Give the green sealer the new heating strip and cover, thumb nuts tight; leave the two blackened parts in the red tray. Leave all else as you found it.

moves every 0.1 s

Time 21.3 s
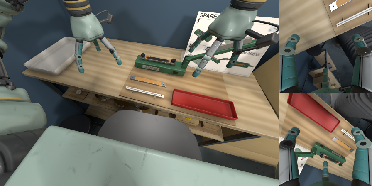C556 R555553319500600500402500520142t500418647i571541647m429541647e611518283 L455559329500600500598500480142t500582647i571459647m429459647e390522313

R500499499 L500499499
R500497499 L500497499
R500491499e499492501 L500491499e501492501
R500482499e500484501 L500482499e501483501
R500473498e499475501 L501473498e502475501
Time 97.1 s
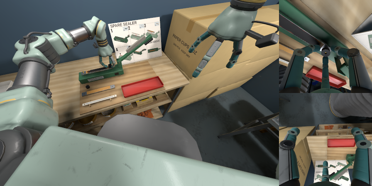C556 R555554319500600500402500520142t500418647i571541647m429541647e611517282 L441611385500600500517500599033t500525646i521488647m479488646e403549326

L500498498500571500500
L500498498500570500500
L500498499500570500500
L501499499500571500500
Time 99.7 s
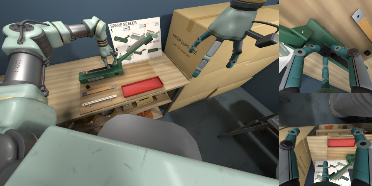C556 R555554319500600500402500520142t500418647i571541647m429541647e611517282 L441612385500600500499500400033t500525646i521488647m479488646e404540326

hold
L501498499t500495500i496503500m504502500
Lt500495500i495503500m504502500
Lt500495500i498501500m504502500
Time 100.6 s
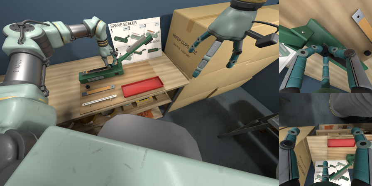C556 R555554319500600500402500520142t500418647i571541647m429541647e611517282 L441612385500600500499500400019t500517646i516492646m483492646e404541326

L500498499501476500500i472514481m528514481
L500497499500453500500
L500497499500437500500e502508501
L500497499500431500500
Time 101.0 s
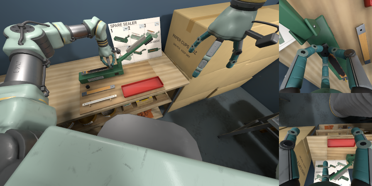C556 R555554319500600500402500520142t500418647i571541647m429541647e611517282 L441612385500600500543500410019t500516645i516494646m484490646e404542326

L500497499500430500500
L500497499500429500500t500480489i471511481m527517481
L500497499500429500500
L500498498500429500500
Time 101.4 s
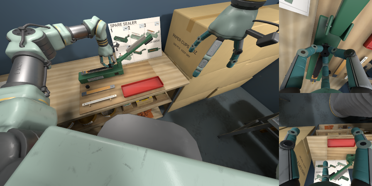C556 R555553319500600500402500520142t500418647i571541647m429541647e611517282 L441611385500600500596500472019t500516645i516493646m484491646e404544326

L500498498500429500500
L500497498500429500500
L500497497500429500500i470511481
L500498497500429500500
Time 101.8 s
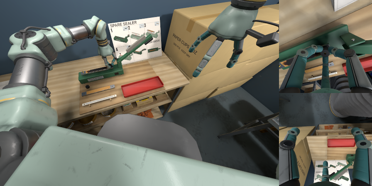C556 R555553319500600500402500520142t500418647i571541647m429541647e611517282 L441611385500600500584500555019t500516645i516493646m484491646e403546325

Re499501502 L500498497500429500500e503512502
L500497497500430500500
L501497497500430500500
L501498497499430500500i470510481
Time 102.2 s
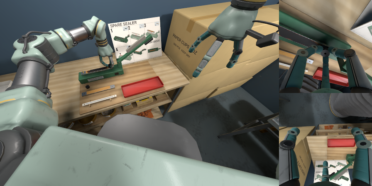C556 R555553318500600500402500520142t500418647i571541647m429541647e611517282 L441611385500600500514500599019t500516646i516493646m484491646e402550325

L501498497499429500500
L502497497499429500500
L502497497500429500500
L502497497500429500500
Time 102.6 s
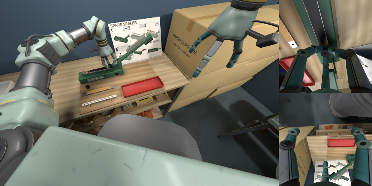C556 R555553319500600500402500520142t500418647i571541647m429541647e611517282 L441611385500600500434500575019t500516646i515492646m483492646e403553325

L502498498500430500500
L502497498500430500500
L502497498500430500500m529515480
L502497498500429500500e507515502
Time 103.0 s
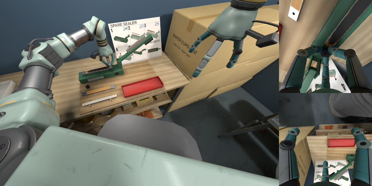C556 R555553319500600500402500520142t500418647i571541647m429541647e611517282 L441611385500600500400500500019t500516646i515492646m483492646e403556325

L502497499500429500500
L502498499500429500500
L501497499500429500500
L501497499500431500500
